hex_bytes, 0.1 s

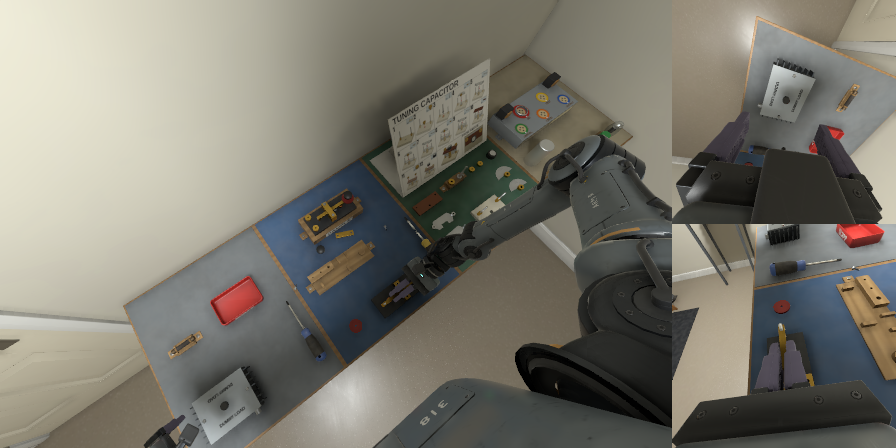R 177 892 124, -64 61 -47, -59 0 81, 9. L -298 737 -200, 0 99 14, -69 -10 71, 94. Base. Head -36 69. Camera 956, 0 93 36, 100 0 0

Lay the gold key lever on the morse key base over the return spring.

7EB80080D800800800FEC800800800800800800000800800800800800
